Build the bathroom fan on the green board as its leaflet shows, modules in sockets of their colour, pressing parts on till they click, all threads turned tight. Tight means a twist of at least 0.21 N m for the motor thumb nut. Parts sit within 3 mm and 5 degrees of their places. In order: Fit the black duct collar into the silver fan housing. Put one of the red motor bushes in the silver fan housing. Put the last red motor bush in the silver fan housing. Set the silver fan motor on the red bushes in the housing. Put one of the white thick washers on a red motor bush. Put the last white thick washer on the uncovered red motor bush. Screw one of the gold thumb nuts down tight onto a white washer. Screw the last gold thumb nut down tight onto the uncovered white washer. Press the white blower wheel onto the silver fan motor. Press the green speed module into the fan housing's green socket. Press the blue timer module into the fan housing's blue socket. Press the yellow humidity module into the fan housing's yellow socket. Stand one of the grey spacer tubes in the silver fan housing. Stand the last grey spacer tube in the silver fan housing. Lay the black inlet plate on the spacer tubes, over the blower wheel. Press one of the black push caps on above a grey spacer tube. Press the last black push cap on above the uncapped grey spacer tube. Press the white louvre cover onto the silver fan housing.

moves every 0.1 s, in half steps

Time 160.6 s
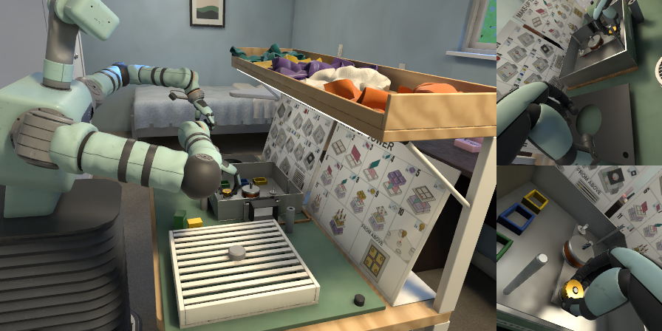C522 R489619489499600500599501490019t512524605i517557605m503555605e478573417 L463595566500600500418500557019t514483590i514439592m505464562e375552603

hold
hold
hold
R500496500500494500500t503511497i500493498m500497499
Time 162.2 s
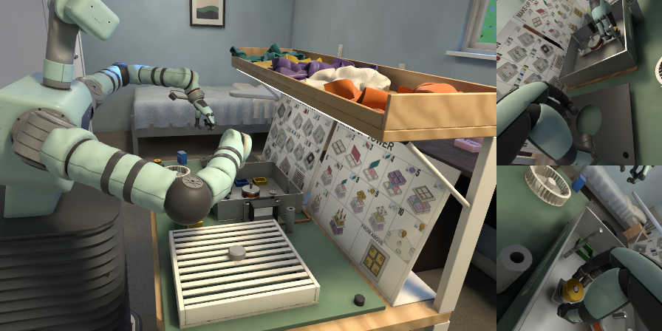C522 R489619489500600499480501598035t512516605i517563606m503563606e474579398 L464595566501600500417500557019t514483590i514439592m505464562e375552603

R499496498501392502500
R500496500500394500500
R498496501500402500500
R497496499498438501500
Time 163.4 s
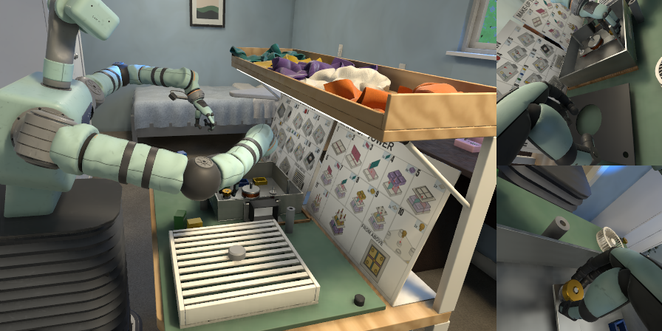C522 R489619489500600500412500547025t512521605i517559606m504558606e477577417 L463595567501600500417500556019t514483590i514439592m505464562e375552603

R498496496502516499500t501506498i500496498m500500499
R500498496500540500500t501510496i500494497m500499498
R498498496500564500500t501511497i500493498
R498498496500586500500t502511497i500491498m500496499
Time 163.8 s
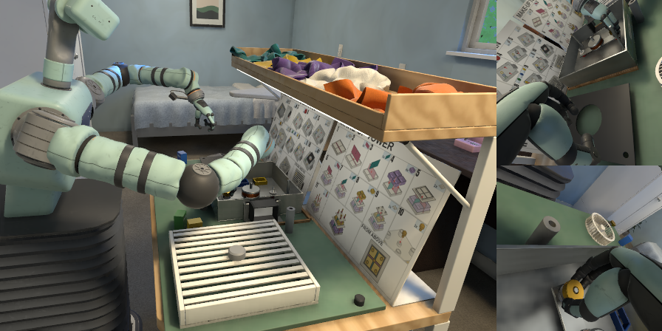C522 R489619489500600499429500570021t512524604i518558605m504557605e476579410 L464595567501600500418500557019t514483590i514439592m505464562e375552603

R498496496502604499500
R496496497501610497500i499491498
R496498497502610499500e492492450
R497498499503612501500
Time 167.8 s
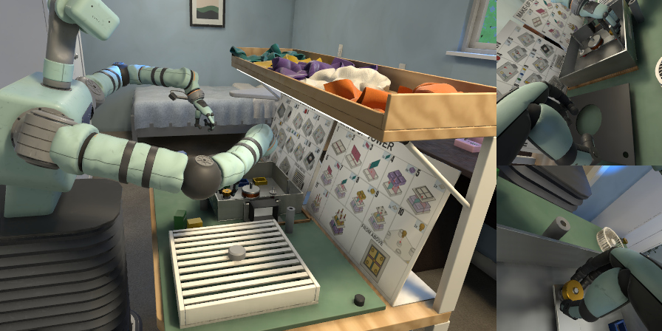C522 R489619489500600500412500547022t512522605i518557606m503557605e477576417 L463595567501600500417500557019t514483590i514439592m505464562e375552603

R498498496500516500500t501504499i500498499m500502500
R498498496500538500500t501510497i499495498m500501499
R498498496500564500500t501511497i499493498m500498499
R498498496500588500500t501508498m500497499
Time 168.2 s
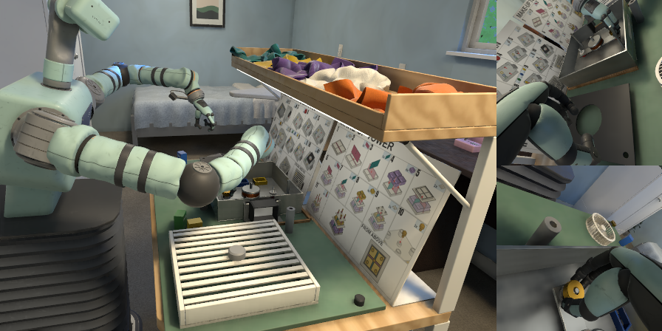C522 R489619489500600499429501570021t512524604i518557605m503558605e477578409 L464595566501600500418500557019t514483590i514439592m505464562e375552603

R499498498502604499500i500492498m500496499
R499498498502610499500t501509498i500491498e487500432
R499496498502610499500t501510497
R499498498502610499500t501511497i499490498
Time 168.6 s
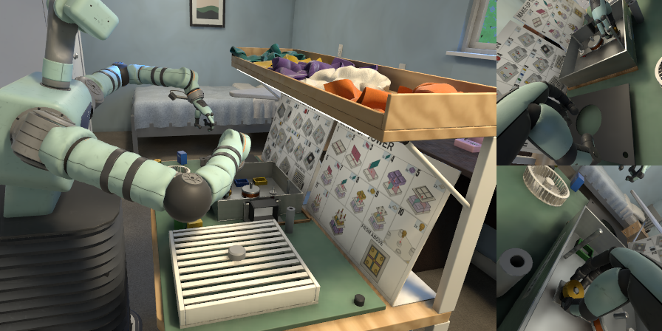C522 R489619489500600498502502600021t513524604i518557605m503557605e474577395 L463595567501600500417500556019t514483590i514439592m505464562e375552603

R499498498502610499500e501500497
R499496498502610499500m500496499
R499498498502612499500
R500498500502614499500
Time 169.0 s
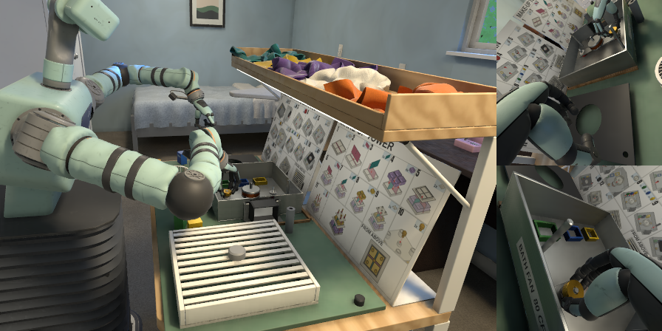C522 R489619489499600499575501566020t513524604i518557606m503557605e476577399 L463595567501600500417500556019t514483590i514439592m505464562e375552603

R500496500500612500500
R501496497499612498500
R501496497499604498500
R499496498499564498500
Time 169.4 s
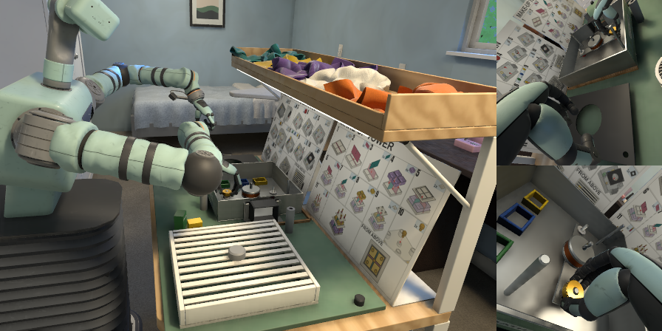C522 R489619490499600500599501489020t513523604i518556606m503556605e478572418 L464595567500600500418500557019t514483590i514439592m505464562e376552603

R498496496499522498500
R500496496
hold
R498496496t500513496i499492497m501498499
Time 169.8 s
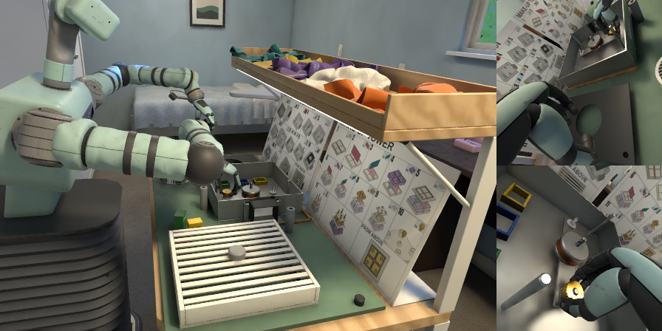C522 R489619490500600500598500480020t513523604i518556605m503556605e479570421 L463595567501600500418500557019t514483590i514439592m505464562e375552603

hold
hold
hold
R498496496500494500500t500511497i499493498
R498496496500482500500t500504499i500497499m500499500
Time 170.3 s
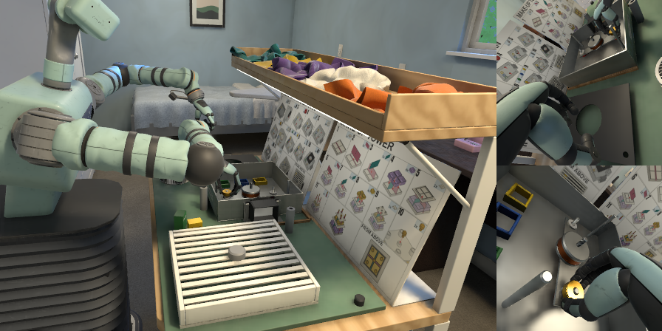C522 R489619490500600499599500483021t513523604i518556605m504557605e479570420 L463595567501600500417500557019t514483590i514439592m505464562e375552603

R498496496501448502500t500499500i501500500m500501500
R497498495501414502500t500499500i500501500
R499498494500396500500t499498500i500502500m500502500
R500496496502392499500t499498500i499502500m500503500
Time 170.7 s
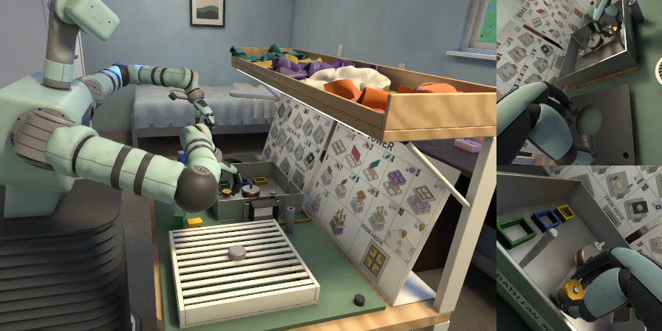C522 R489619489499600498589501545025t513521604i518559605m504558605e477578407 L464595566501600500418500557019t514483590i514439592m505464562e375552603

R499496498503392501500t499496500i500503500m500504500
R499496498503392501500t500497500m500502500
R500496496503392501500t500497500m500501500
R501496497504392500500i500501500m500501500
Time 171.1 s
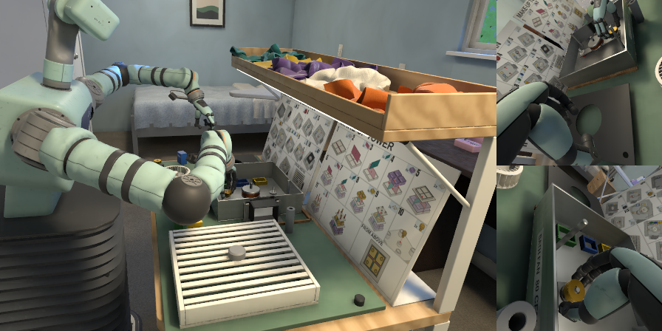C522 R489619489500600498529502596031t513518604i518561605m504561605e474578395 L463595566501600500417500556019t514483590i514439592m505464562e375552603

R504496498504394500500
R502494499503394501500t500499500
R502494499503392501500
R500494500503392501500
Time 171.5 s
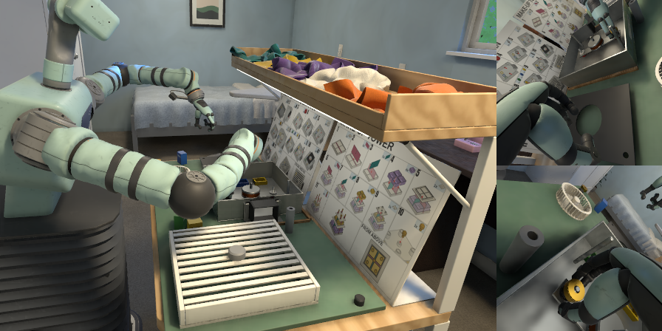C522 R489619488501600499451501587033t513517604i518562605m504562605e476578401 L464595566501600500417500557019t514483590i514439592m505464562e375552603

R500494500501394502500
R500494500501400502500
R498496501503436501500
hold
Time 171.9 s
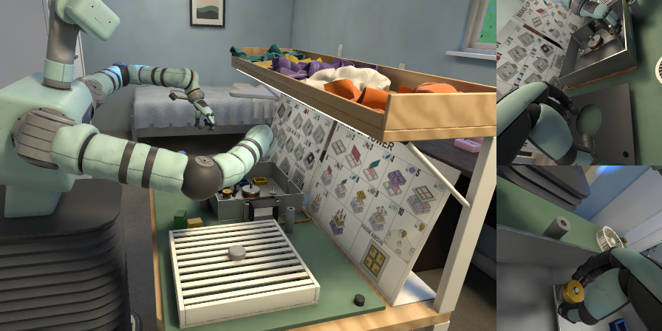C522 R489619489500600500412500547033t513517604i518562605m504562605e477576416 L464595567501600500418500557019t514483590i514439592m505464562e375552603

R499496498499496498500
hold
hold
R499498498500502500500t500502500i500497500m500498500
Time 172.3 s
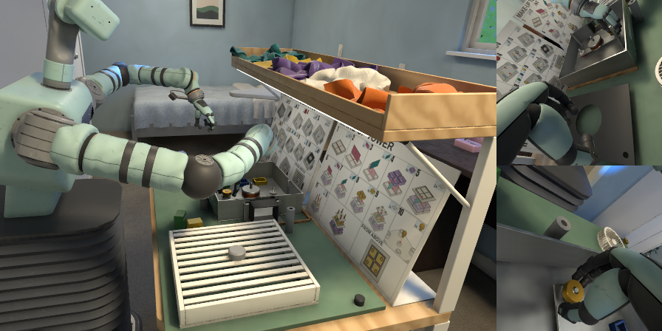C522 R490619489500600500411500546033t513517604i518562605m504562605e477576417 L463595566501600500417500557019t514483590i514439592m505464562e375552603

R498498496500504500500t500508500i500492500m500492500
R496496497500508500500t500507500i500493500m500494500
R498496496500516500500t500504500i500498500m500499500
R498498496502538499500t501507498i499496498m500501499
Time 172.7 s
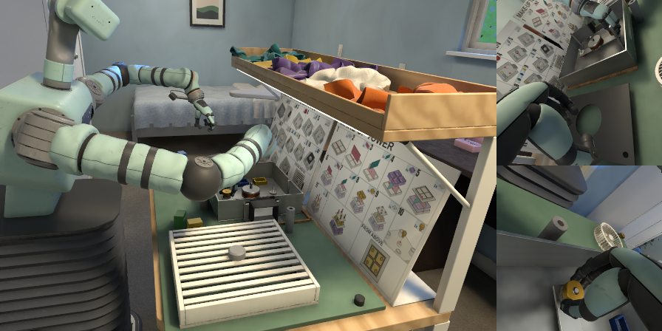C522 R489619489500600499417501555023t512522604i518558606m504558605e477576415 L463595567501600500418500557019t514483590i514439592m505464562e375552603

R498498496502564499500t501511497i499493498m500499499
R498498496500586500500i499493498
R498496496500602500500t502511497i500491498m500496499
R496496497502610499500
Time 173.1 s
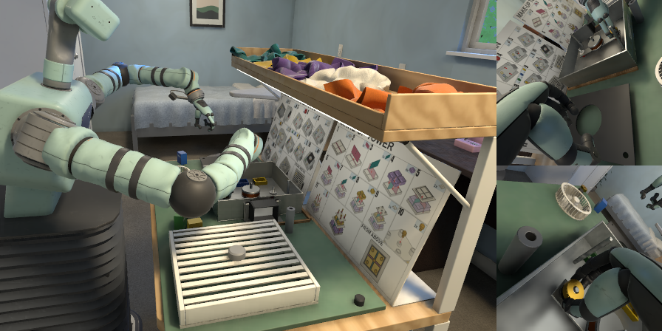C522 R489619489500600498470502595021t512524604i518558605m504557604e476577401 L463595566501600500418500557019t514483590i514439592m505464562e375552603

R497498499502612499500e491492448
R497498499502612499500
R497498499502610499500
R497496499504610498500
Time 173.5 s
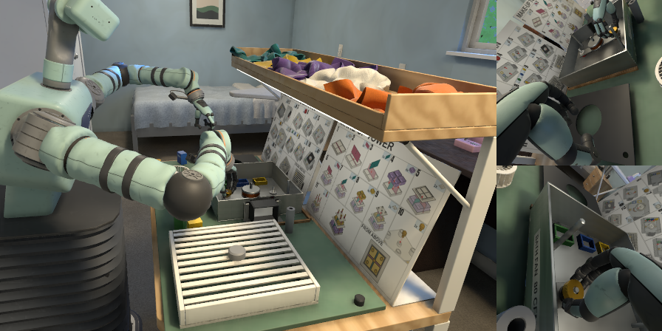C522 R489619489499600499551502586020t512524604i519557605m504557604e475575394 L463595566501600500417500557019t514483590i514439592m505464562e375552603

R497496499502612499500
R498496501502614499500
R500498500499612498500
R500498500498612496500t504511497
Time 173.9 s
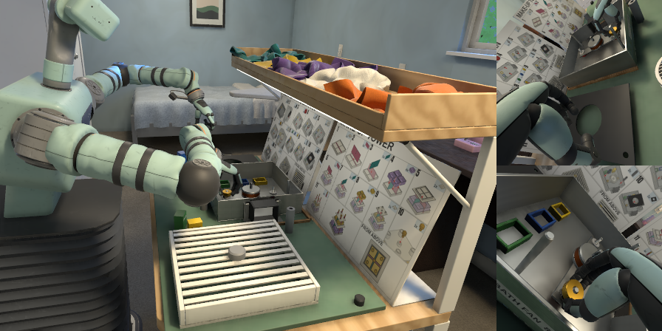C522 R489619489498600501598501518020t512524604i519557605m504556604e477575407 L463595566501600500418500557019t514483590i514439592m505464562e375552603

R500496500498604496500
R500494500498564496500
hold
R501496497497504499500
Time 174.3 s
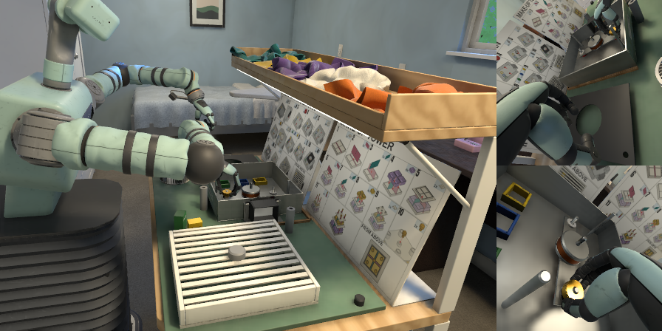C522 R489619489500600501598500480020t512523604i518556605m504556604e479569420 L464595566501600500418500557019t514483590i514439592m505464562e376552603

hold
hold
R499496498500494500500t502509498i499494498m500499500
R499496498500482500500t501503500i500498500
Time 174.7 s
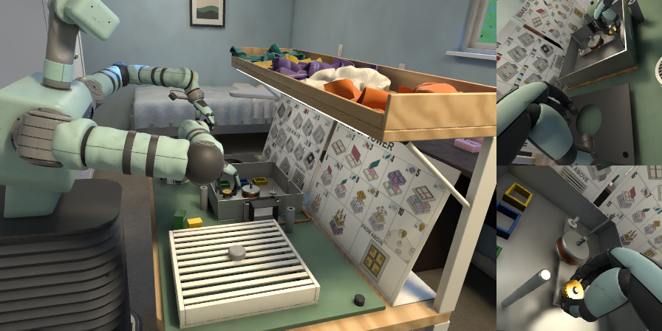C522 R489619489500600500599500483021t513523604i518557605m503556604e479569420 L463595567501600500417500557019t514483590i514439592m505464562e375552603

R499496498500448500500t500499500i500501500m500501500
R499496498500412500500t500499500
R498498496500398500500t499498500i500502500m500502500
R497498495500394500500t500498500i500502500m500502500
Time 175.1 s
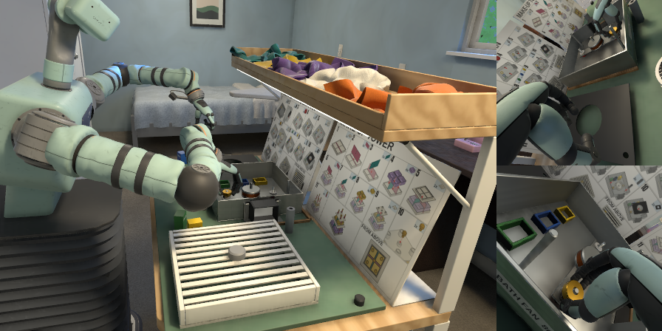C522 R489619489499600499589501545025t513521604i518559605m503558605e477577406 L464595566501600500418500557019t514483590i514439592m505464562e375552603

R498498496502392499500t500496500i500503500m500503500
R500496496502392499500t500497500
R500496496501392502500i500502500m500502500
R501498497501394502500t500498500m500502500
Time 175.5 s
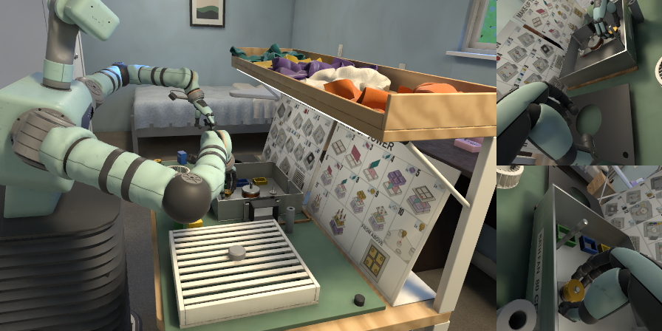C522 R489619489500600498528502596031t513518604i518562605m503561605e474576394 L463595566501600500417500556019t514483590i514439592m505464562e375552603

R502496499503394501500
R502496499501394502500m500501501
R500496500502394504500
R500496500502394504500
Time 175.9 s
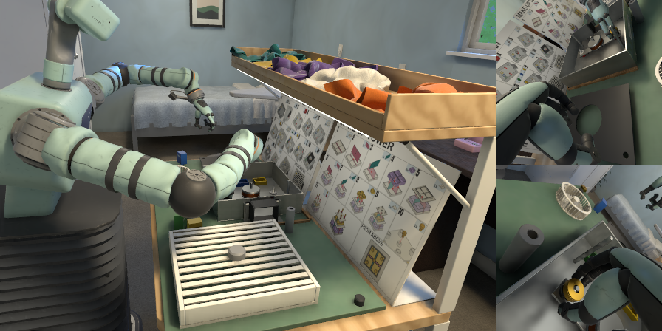C522 R490619489501600500451501587033t513517604i518562605m503562605e476577400 L464595566501600500417500557019t514483590i514439592m505464562e375552603

R497496499501394502500
R497496499498400501500
R497494499498436501500
hold
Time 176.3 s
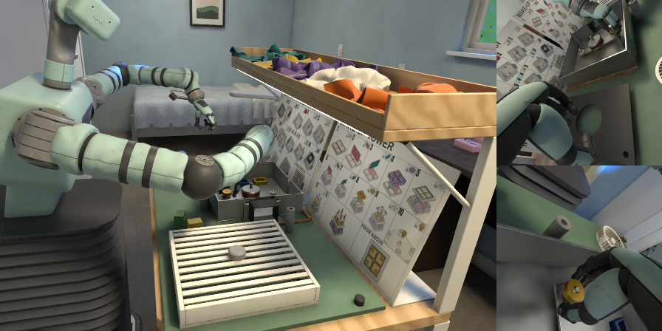C522 R490619489500600500412500547033t513517604i518562605m503562606e478576416 L464595567501600500418500557019t514483590i514439592m505464562e375552603

hold
hold
hold
hold
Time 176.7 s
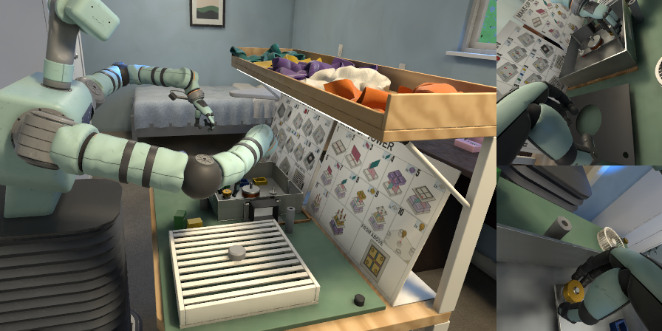C522 R490619489500600500411500546033t513517604i518562605m503562606e478575417 L463595566501600500418500557019t514483590i514439592m505464562e375552603

R497498499t500505501i499494500m500494500
R497498499500502500500t500511501i499489500m500489500
R497498499500508500500t500503499i500497499m500498499
R498496496500516500500t500505498i500496498m500500498
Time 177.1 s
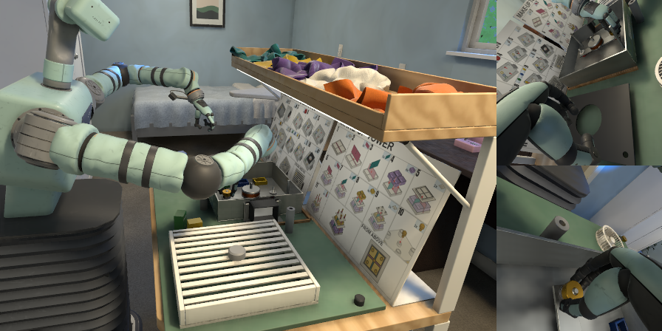C522 R489619489500600499413500550024t513521605i518558606m503557605e478576416 L463595567501600500417500557019t514483590i514439592m505464562e375552603

R500498496500538500500t501510496i500494497m500499498
R499498498502564499500i499493498m500497499
R498496496502588499500t501510497i499492498m500496499
R498496496500604500500t502509498
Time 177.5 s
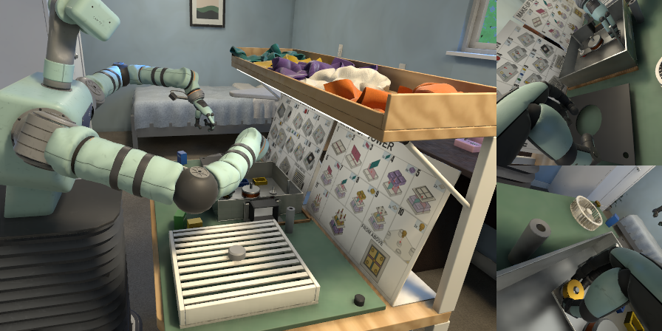C522 R489619489500600499452501588020t512524603i518558605m503556604e476577405 L464595566501600500418500557019t514483590i514439592m505464562e375552603

R498496496502610499500i500491498
R496496497502610499500
R497496499502610499500t502509498e496490475
R497498499502610499500
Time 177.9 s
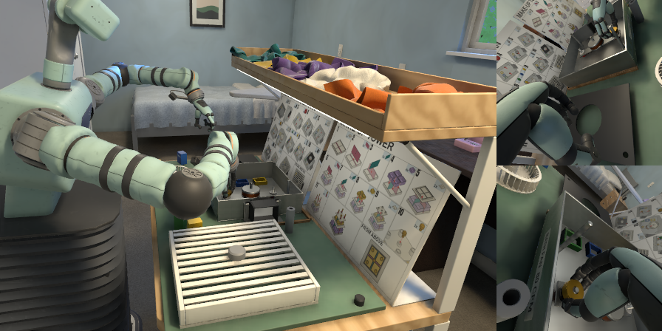C522 R489619489500600498532502595020t512524604i519557605m503556604e475574394 L463595567501600500417500557019t514483590i514439592m505464562e375552603

R497498499502610499500
R497496499502612499500t503510498i499491498m500497500
R498496501501612497500
R498496501499612498500
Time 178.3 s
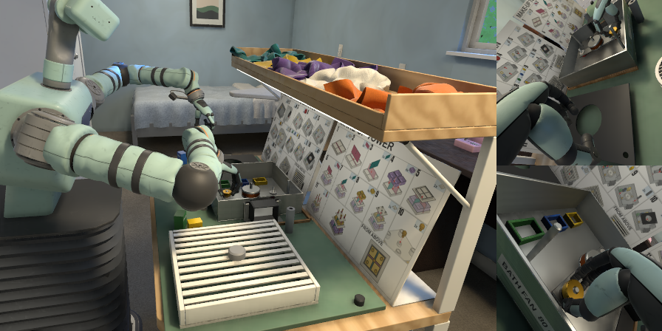C522 R489619489499600500592501539020t512524604i519557605m503555605e477574403 L464595566501600500418500557019t514483590i514439592m505464562e375552603

R498496501499612498500
R498496501498604496500
R500496500498566496500
hold
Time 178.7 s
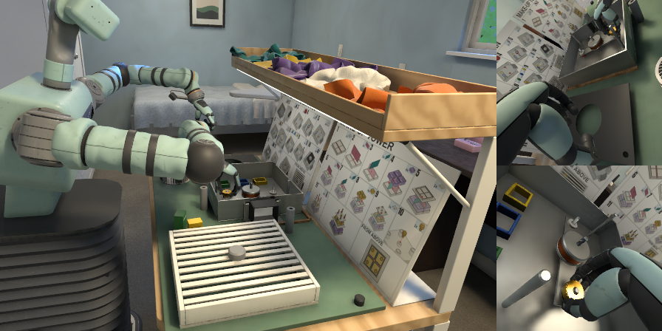C522 R489619490500600501598500480020t511523604i518556605m503555605e479568420 L463595567501600500418500557019t514483590i514439592m505464562e376552603

Rt504511497i499491498
hold
Rt503507499i499494499m501499500
R499496498499494498500t501503500i500498500m500499500
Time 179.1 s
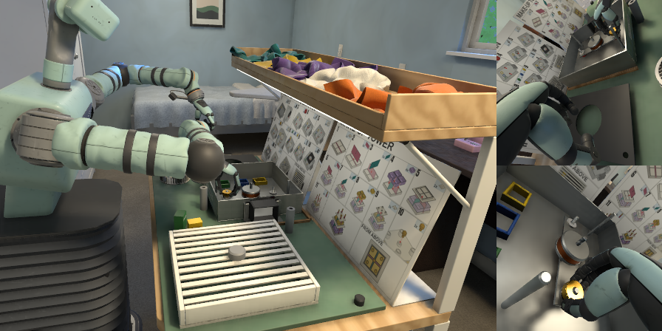C522 R489619489500600500598500480021t512523604i518556605m503555605e479568421 L463595566501600500418500557019t514483590i514439592m505464562e375552603

R499496498500482500500t499500500i500501500m500501500
R499498498500448500500t500499500i500501500m500501500
R498498496500414500500t500499500i500502500m500502500
R497498495500398500500t500498500i500502500m500502500
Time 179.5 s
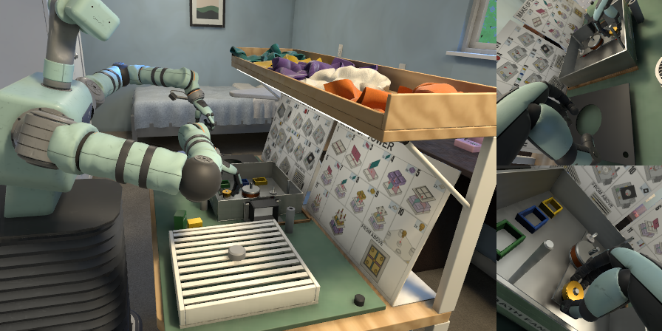C522 R489619489499600499596501527025t512521605i518558606m503557605e478574411 L464595567501600500418500557019t514483590i514439592m505464562e375552603

R497498495500394500500t500495500i500504500m500505500
R498498496502392499500
R501498497503392501500
R500496496501394502500t501499500
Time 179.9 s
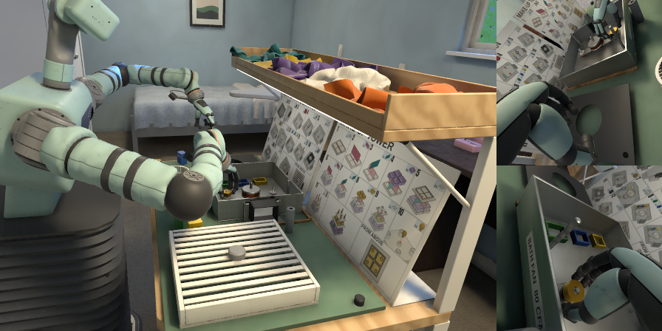C522 R489620489500600498547502588033t512516605i518562606m503562605e475576396 L463595566501600500417500556019t514483590i514439592m505464562e375552603

R501496497501394502500
R501496497503394501500
R502496499504394503500
R500496500502394504500
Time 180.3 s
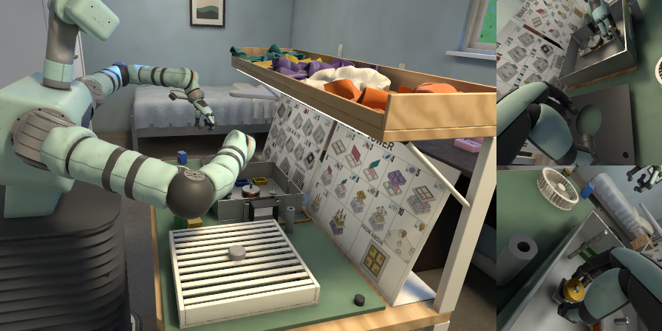C522 R490620489501600499470501595033t513516605i518562606m503562605e475576397 L464595566501600500417500557019t514483590i514439592m505464562e375552603

R500496500501392502500
R497496499501392502500
R497494499499400503500
R497494499498438501500
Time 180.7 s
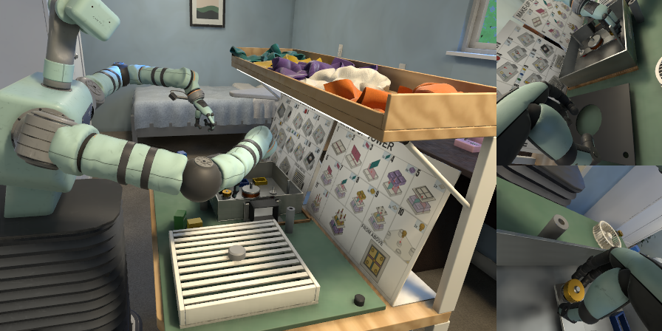C522 R490619489500600500413500550033t513516605i518562606m503562605e478576414 L464595567500600500417500557019t514483590i514439592m505464562e375552603

R497496499499478498500
hold
R496496497500500500500
hold
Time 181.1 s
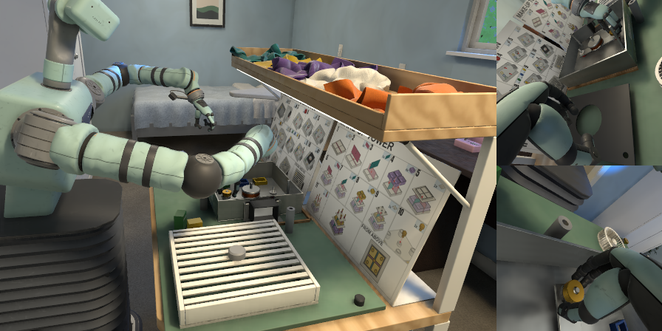C522 R489619489500600500411500546033t513516605i518562606m503562605e478575417 L463595566501600500418500557019t514483590i514439592m505464562e375552603

hold
hold
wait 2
Rt500507500i499493500m500494500
R496496497500502500500t500512500i499489500m500489500
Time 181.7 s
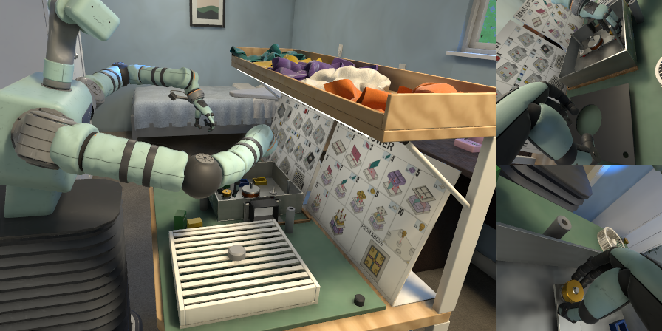C522 R489619489500600500411500546031t513518605i518561606m503561605e478575417 L463595566501600500417500557019t514483590i514439592m505464562e375552603

R496496497500508500500t500505499i500496499m501498499
R498498496500516500500t501509498i500494498m501499499
R499498498500538500500t501514495i500492497m501498498
R497498499500564500500t501513496
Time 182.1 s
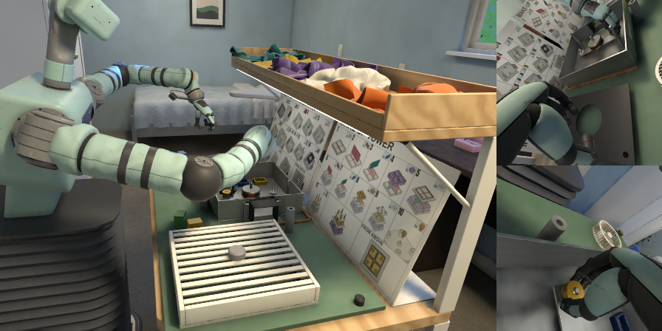C522 R489619489500600499420500559021t513523604i518556605m504557605e477576413 L464595567501600500418500557019t514483590i514439592m505464562e375552603

R498496496500588500500t501510497m500496499
R498496496502604499500t501511497
R499498498502610499500t502512497i499491498m500495499
R497498499502610499500t502514496i499490497
